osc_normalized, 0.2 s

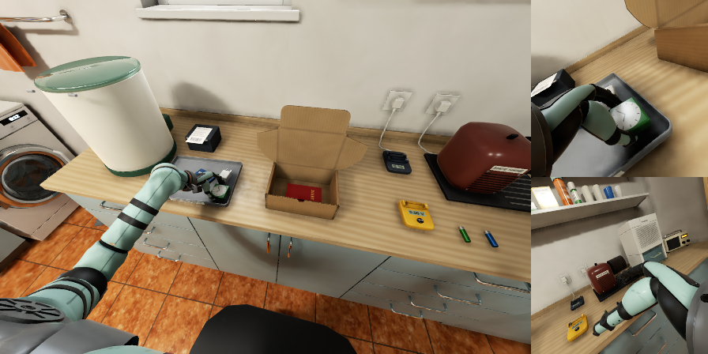R 246 -529 207, 81 51 -30, 57 -80 18, 81, tips 13 -10 103, 18 89 104, 3 90 105. L 492 293 23, 3 -37 -93, -100 3 -4, 53, tips 13 -8 104, 18 -73 105, 4 -74 105. Base. Head 13 43. Camera 106 18 570, 66 16 -73, 22 -97 -2

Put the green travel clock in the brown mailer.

[0.000, 0.000, 0.000, 0.000, 0.000, 0.000, -1.00, 0.000, 0.000, 0.000, 0.000, 0.000, 0.000, 0.000, 0.000, 0.000, 0.013, -0.034, 0.193, 0.000, 0.000, 0.000, 0.05, 0.000, 0.000, 0.000, 0.000, 0.000, 0.000, 0.000, 0.000, 0.000, 0.000, 0.000, 0.000, 0.000, 0.000]
